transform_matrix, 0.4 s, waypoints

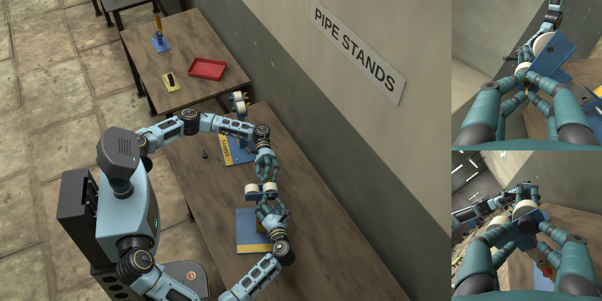R 531 -4 1043, -2 99 -15, 85 -6 -52, 36, tips 19 -26 131, 19 26 131, -19 26 131, -19 -26 131. L 547 88 1059, -7 -100 0, -58 4 -82, 0, tips 19 6 130, 19 -7 130, -19 -7 130, -19 7 130. Base. Camera 375 -831 2375, 2 64 -77, 99 -13 -8
right matrix: 0.525 0.851 -0.020 0.531 0.137 -0.061 0.989 -0.004 0.840 -0.522 -0.149 1.043; gripper: 0.036; thumb: 0.019 -0.026 0.131; index: 0.019 0.026 0.131; middle: -0.019 0.026 0.131; ring: -0.019 -0.026 0.131
left matrix: -0.814 -0.577 -0.068 0.547 0.055 0.041 -0.998 0.088 0.578 -0.816 -0.002 1.059; gripper: 0.000; thumb: 0.019 0.006 0.130; index: 0.019 -0.007 0.130; middle: -0.019 -0.007 0.130; ring: -0.019 0.007 0.130
base: 0.000 0.000 0.000

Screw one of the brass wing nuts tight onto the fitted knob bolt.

right matrix: -0.150 0.984 0.094 0.543 0.183 -0.066 0.981 -0.005 0.972 0.164 -0.170 1.041; ring: -0.019 -0.025 0.131
left matrix: -0.307 -0.950 -0.064 0.547 0.023 0.060 -0.998 0.088 0.951 -0.308 0.004 1.059; thumb: 0.019 -0.017 0.116; index: 0.019 0.032 0.098; middle: -0.019 0.032 0.097; ring: -0.019 -0.032 0.096
base: 0.000 0.000 0.001
